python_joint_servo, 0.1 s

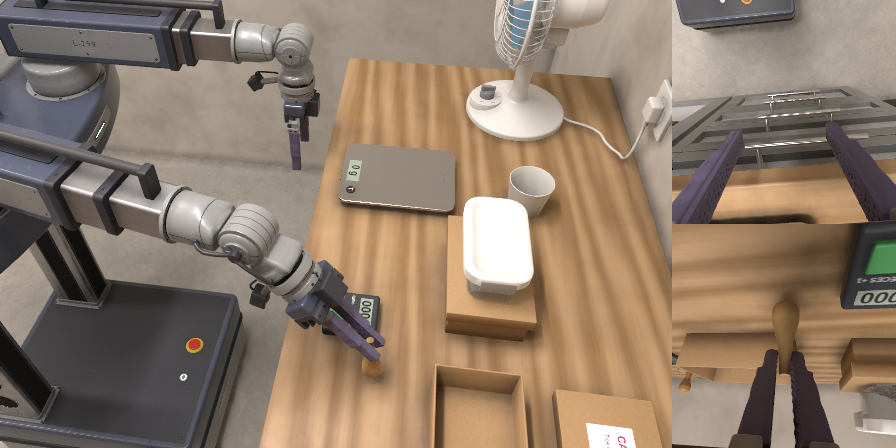R joints 12 45 59 -1 -44 1, 710 -311 979, 70 -16 -70, 21 98 -1, 12. L joints 0 10 56 0 -90 0, 516 170 907, 0 0 -100, 0 100 0, 80. Torso joints 656. Camera 722 -734 1690, -10 67 -74, 99 14 0
right.servo_j([0.207, 0.045, 0.059, -0.014, -0.771, 0.011])
right.gripper.move(0.012)
left.servo_j([-0.001, 0.010, 0.056, -0.001, -1.571, 0.001])
left.gripper.move(0.080)
torso.move(0.656)

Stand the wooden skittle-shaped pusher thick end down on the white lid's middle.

right.servo_j([0.200, 0.047, 0.060, -0.011, -0.770, 0.010])
right.gripper.move(0.009)
